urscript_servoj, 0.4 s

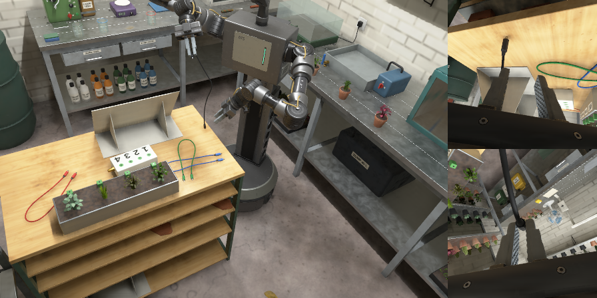R joints 129 31 -87 99 -60 10 -34, 586 -67 532, 55 57 -61, -54 80 25, 12. L joints 73 23 -82 127 -66 -37 119, 442 -7 114, 32 -56 -76, 86 50 0, 36. Torso joints 798. Base. Camera 1676 671 1257, -64 -32 -69, -51 86 7
servoj([2.2460, 0.5376, -1.5147, 1.7226, -1.0426, 0.1777, -0.5863]) # right
rq_move(228) # right
servoj([1.2654, 0.4026, -1.4255, 2.2189, -1.1441, -0.6413, 2.0755]) # left
rq_move(171) # left
set_torso([0.798])
set_base([0.000, 0.000, 0.0000])

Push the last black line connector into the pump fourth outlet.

servoj([2.2409, 0.5421, -1.5143, 1.7335, -1.0402, 0.1711, -0.5827]) # right
rq_move(254) # right
